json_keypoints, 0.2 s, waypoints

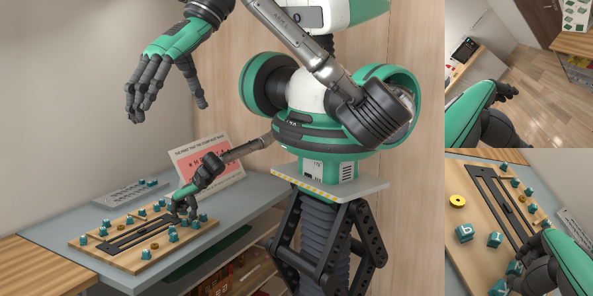R 227 -391 40, 0 0 -100, 72 -69 -1, 15, tips 15 26 124, 16 68 125, 6 44 74, -10 40 66, -21 39 59. L 562 248 575, 0 0 -100, -100 0 0, 96, tips 15 12 123, 21 -106 124, 4 -106 125, -13 -107 122, -28 -104 102. Base. Camera 875 902 728, -51 -81 -29, -84 54 -3
{"right": {"points": [227.4, -391.2, 159.8, 214.4, -378.5, 40.0, 239.4, -402.7, 39.7], "thumb": [15.2, 26.1, 124.0], "index": [15.5, 68.1, 125.3], "middle": [6.1, 43.7, 73.7], "ring": [-9.9, 40.2, 66.0], "little": [-21.0, 39.0, 59.5]}, "left": {"points": [562.0, 248.4, 694.6, 503.7, 248.0, 574.7, 619.7, 248.1, 574.5], "thumb": [15.1, 12.0, 123.1], "index": [21.1, -105.7, 124.2], "middle": [4.0, -106.2, 125.3], "ring": [-12.5, -106.9, 121.5], "little": [-28.1, -104.4, 102.2]}, "base": [0.0, 0.0, 0.000]}

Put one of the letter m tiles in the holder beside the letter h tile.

{"right": {"points": [227.1, -391.3, 160.0, 215.8, -380.4, 40.1, 237.2, -401.1, 39.9], "thumb": [15.2, 30.1, 124.0], "index": [15.5, 64.0, 125.3], "middle": [6.3, 43.3, 73.6], "ring": [-10.0, 40.2, 65.6], "little": [-21.1, 39.0, 58.9]}, "left": {"points": [561.4, 248.1, 694.6, 503.3, 248.0, 574.7, 619.3, 248.1, 574.6]}, "base": [-0.1, -0.2, 0.001]}
